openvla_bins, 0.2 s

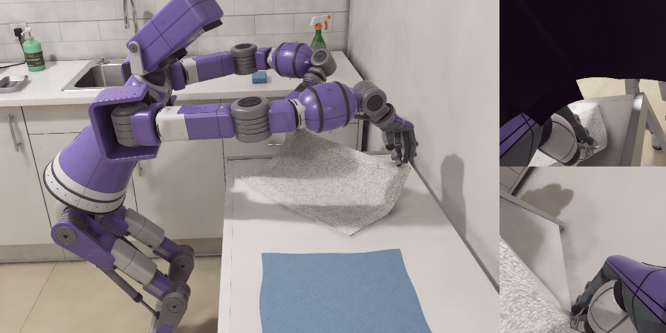R 405 -19 1345, 27 94 20, 69 -33 64, 0, tips 15 31 124, 22 46 124, 5 45 124, -13 46 122. L 131 -130 1588, -10 94 32, 69 -17 70, 2, tips 15 -37 125, 22 -50 125, 4 -59 124, -12 -51 121. Camera 712, -3 -89 -45

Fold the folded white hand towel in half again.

117 133 121 128 128 128 0 128 128 128 128 128 128 128 128 128 128 128 128 121 133 125 128 128 128 0 128 128 128 128 128 128 128 128 128 128 128 128
